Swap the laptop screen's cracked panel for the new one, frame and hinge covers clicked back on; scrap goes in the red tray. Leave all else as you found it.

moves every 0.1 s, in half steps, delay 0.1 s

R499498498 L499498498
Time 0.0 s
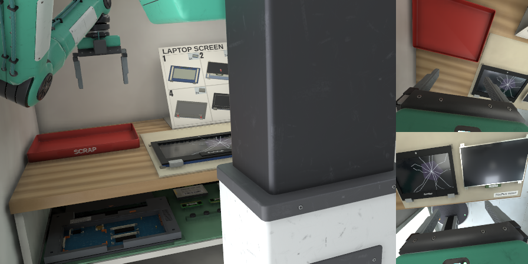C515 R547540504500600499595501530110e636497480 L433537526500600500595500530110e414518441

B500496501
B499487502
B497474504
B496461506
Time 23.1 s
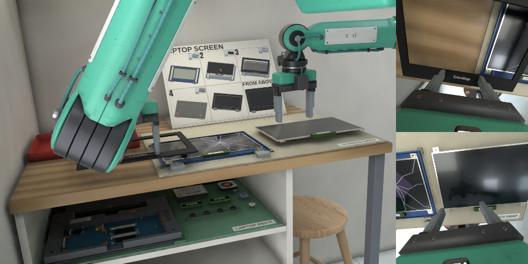C515 R565570518500600500595500532085e655512511 L456575480500600500597500525081e461535389

R580504480500510500500 L406500466
R566504485500510500500 L409506467
R549502488 L419512470
R527500493501502498500 L447526480
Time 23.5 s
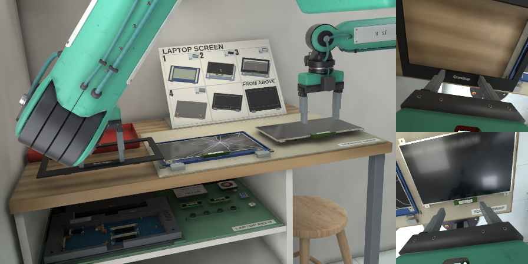C515 R580571514499600500597500525085e671509506 L436576473500600500597500525081e453529382

L478538490
L495534497
L501520498
L502508499
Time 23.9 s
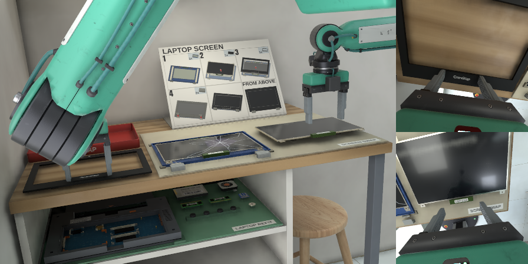C515 R582571514500600500597500524085e674508505 L431583471500600500597500525081e452528380

hold
hold
hold
L504504499500500500516
hold
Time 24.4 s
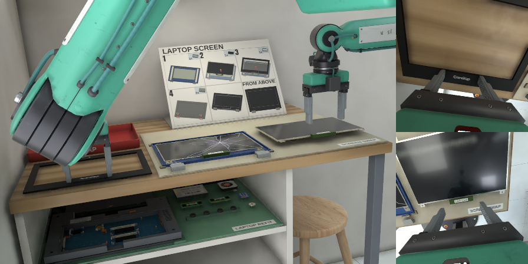C515 R582571514500600500597500524085e674508505 L431583471500600500597500525081e452528380

hold
L503502497
L503492497
L503474497
L515456504
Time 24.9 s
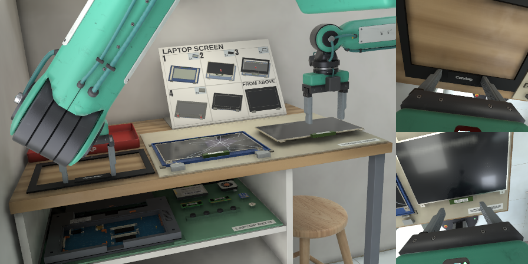C515 R582571514500600500597500524085e674508505 L431583471500600500597500525097e452528380

L542448513
L569458521500500500488
L588480526
L597494530
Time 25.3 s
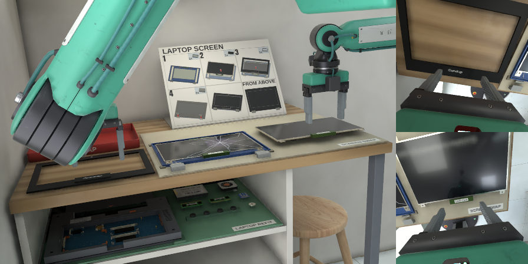C515 R582571514500600500597499524085e674508505 L439573474500600500597500525086e452529382

L597496530
L597496530
L597498530e547530540
L597498530
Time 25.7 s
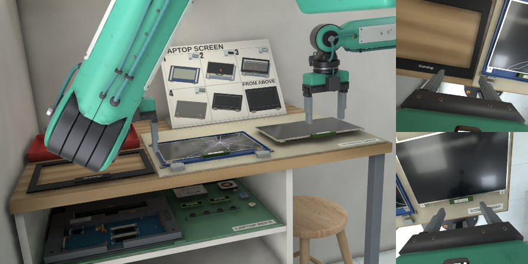C515 R582571514500600500597499524085e674508505 L460573481500600500597500525085e460534389

L598498528
L598498528
L597498530
L596498530
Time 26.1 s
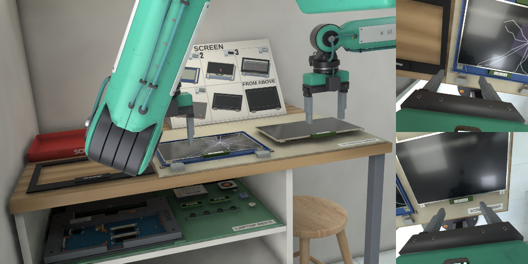C515 R582571514500600500597500524085e674508505 L482573488500600500597500525085e471540397

L594498527
L581496524
L561496519
L537498510502500501500
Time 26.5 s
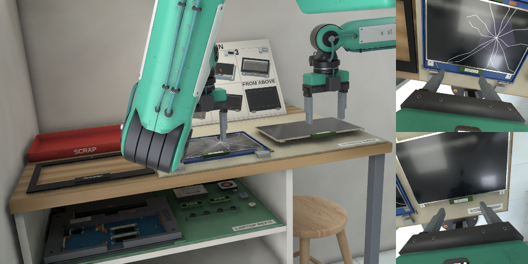C515 R582571514500600500597500524085e674508505 L501572494500600500597500525085e482543407

hold
hold
L499498498
hold
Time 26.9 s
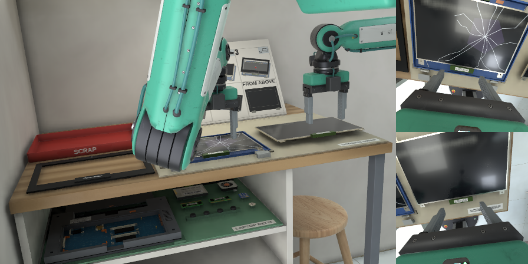C515 R582571514500600500597500524085e674508505 L506572496499600500597500525085e484544408

hold
hold
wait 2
R499514498500502500500 L499514496
R498530499 L499530496
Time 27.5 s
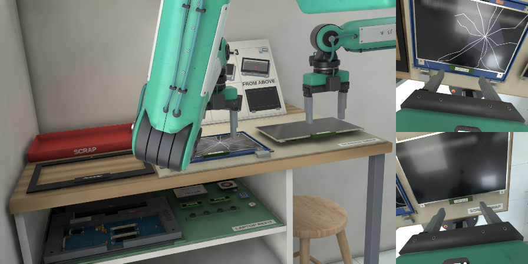C515 R582571514500600500597500524085e674508505 L506572496500600501597500525085e484544408

R498536499 L499538496500502500500
R498534499499500502500 L499536496
R499528498 L499528498501500498500
R501518498 L501518498
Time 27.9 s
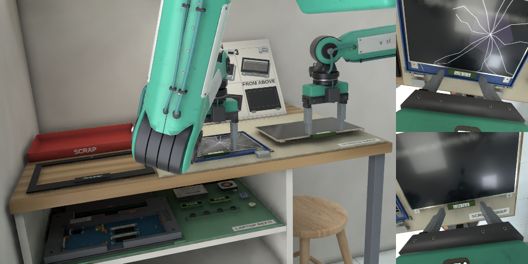C515 R582579514500600500597500523085e673510503 L506581495500600500597500524085e485544406

R501508498 L501508498
hold
R499498498
R499498498500500500460 L499498498500500500460
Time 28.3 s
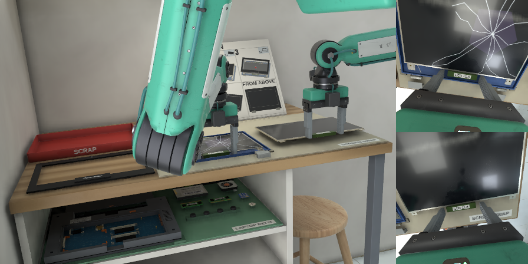C515 R582581514500600500597500523085e673511503 L506582495500600500597500525085e485544405

R499498498500500500460 L499498498500500500460
R501498498500500500460 L501498498500500500460
R501498498500500500490 L501498498500500500490
R501498498500500500490 L501498498500500500490
R501498498500500500490 L501498498500500500490
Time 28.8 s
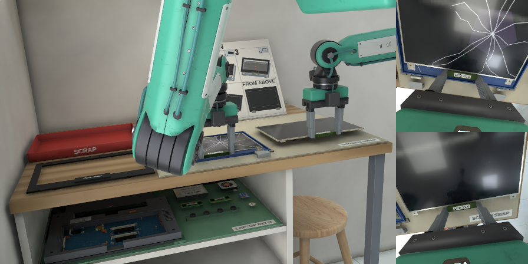C515 R582581514500600500597500524070e673511503 L506582495500600500597500525069e485544405

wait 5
R499498498
R497496497
hold
hold
hold
R500492500 L499490498
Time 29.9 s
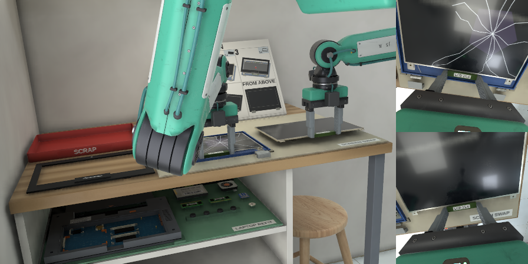C515 R582581514500600499597500523070e673511503 L506582495500600500597500525069e485544405

R499486498 L498480499
R487478494 L493460502
R470474490 L482444506
R444480485 L448456515
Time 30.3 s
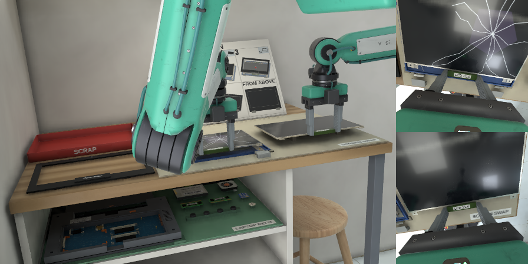C515 R581579514500600499597501523070e672510504 L506578495501600500597500525069e484544407

R423492479e428532507 L417480525
R413498477e416536504 L400494531
R412500474 L398496533
R414500475 L400496531
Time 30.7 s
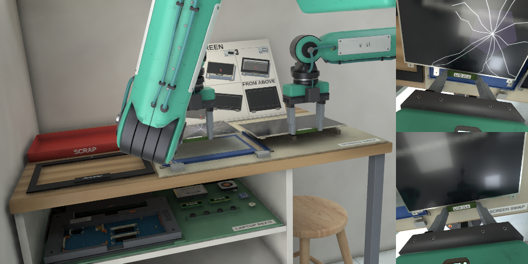C515 R566577510500600499597500523070e658516505 L490573501501600499597499524069e477540411

R416500475 L402496532503500503500
R415498477 L404496532
R415498477e415518494 L402496532
R416500475e414516489 L400496531
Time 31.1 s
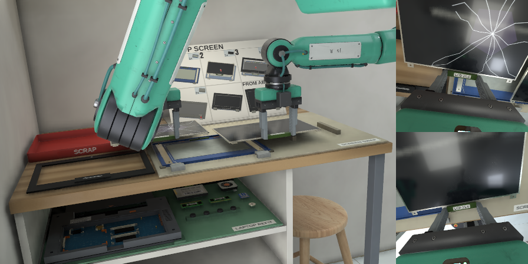C515 R547578505500600499597500523070e639520506 L469573508500600500597500524069e468535416

R416500475e414510489 L402496532
R416498475e414504489 L404494532
R416498475e415500485 L402494532501500502500
R417498476e415498483 L402494532
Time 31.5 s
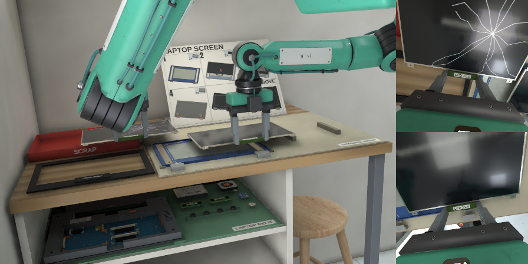C515 R528578500500600499597500524070e620523504 L447573515501600500597499524069e460528423

R419498476e418496482 L404494532
R433498480e430494483 L407494531
R450498486e448492486 L411494530
R475498493 L429494524
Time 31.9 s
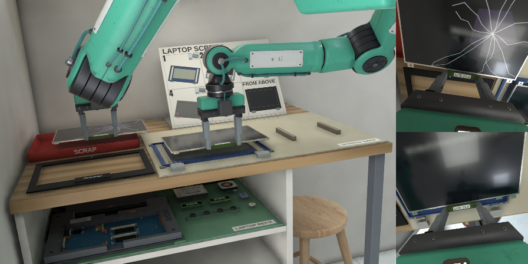C515 R510579495500600499597500524070e603522500 L425572523501600499597499524069e454518434

L452494516
L480494507501500502500
L498494501
hold
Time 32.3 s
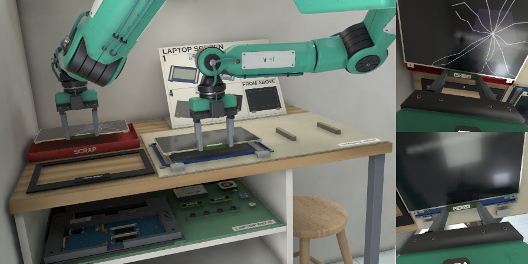C515 R507579495500600500597500524070e600522499 L413572527501600500597499524069e452510441

hold
hold
hold
R504496499 L506494502
hold
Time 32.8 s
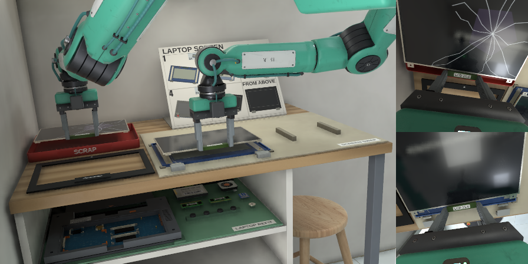C515 R507579495500600500597500524070e600522499 L413572527500600500597500524069e452510441

L504494499
R504498501
hold
R502498499 L502498499
R503506497 L505514497
